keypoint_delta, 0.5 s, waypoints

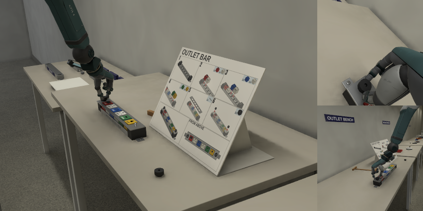R -248 434 1422, -13 99 11, 65 0 76, 9, tips 6 31 123, 16 66 126, 7 45 63. Base. Camera 1343, -2 32 95, 100 6 0

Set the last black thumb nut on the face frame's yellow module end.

R484469514530504454534504491t508488501i499509499m499499509
